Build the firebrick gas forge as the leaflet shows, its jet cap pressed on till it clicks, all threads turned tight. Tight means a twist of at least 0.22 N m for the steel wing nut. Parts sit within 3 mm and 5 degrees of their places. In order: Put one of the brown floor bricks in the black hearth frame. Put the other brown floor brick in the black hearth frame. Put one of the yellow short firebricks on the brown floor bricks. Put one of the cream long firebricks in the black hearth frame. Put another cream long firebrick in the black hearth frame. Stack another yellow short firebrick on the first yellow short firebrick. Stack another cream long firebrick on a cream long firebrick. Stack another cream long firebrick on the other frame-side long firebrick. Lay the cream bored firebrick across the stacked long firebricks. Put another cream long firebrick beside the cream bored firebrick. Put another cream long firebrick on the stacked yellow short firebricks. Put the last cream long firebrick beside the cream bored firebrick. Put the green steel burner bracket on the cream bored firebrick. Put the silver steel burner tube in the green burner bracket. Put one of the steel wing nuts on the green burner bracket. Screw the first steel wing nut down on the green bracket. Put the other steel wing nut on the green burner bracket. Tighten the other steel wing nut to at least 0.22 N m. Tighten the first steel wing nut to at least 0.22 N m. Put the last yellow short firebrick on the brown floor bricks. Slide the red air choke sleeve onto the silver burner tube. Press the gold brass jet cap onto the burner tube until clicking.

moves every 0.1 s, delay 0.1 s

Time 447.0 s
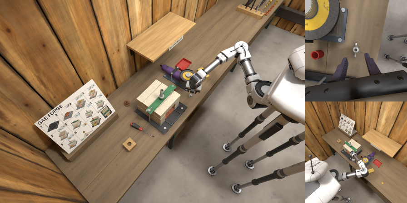C558 R571792458508597524595500468045e642712488

hold
R500503501
R501513503
R501525506
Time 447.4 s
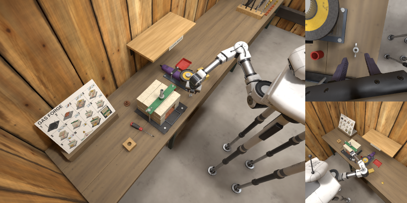C558 R571794459508597524594500467045e642713488

R502532508500499500500
R502534508
R502528506
R501521504
